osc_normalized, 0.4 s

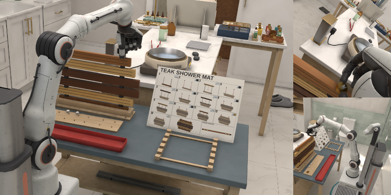R 699 -91 310, 0 0 -100, 100 2 0, 8, tips 17 45 154, 28 86 156, 9 64 98, -14 59 88, -31 58 79. Base. Camera -881 -625 856, 88 23 -41, 28 -96 7

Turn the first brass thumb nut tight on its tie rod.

[0.000, 0.000, 0.000, 0.000, 0.000, 0.000, 0.90, -0.002, -0.061, 0.009, -0.012, 0.055, 0.013, 0.000, 0.000, 0.000, 0.000, 0.000, 0.000, 0.000, 0.000, 0.000, 0.000, 0.000, 0.000]
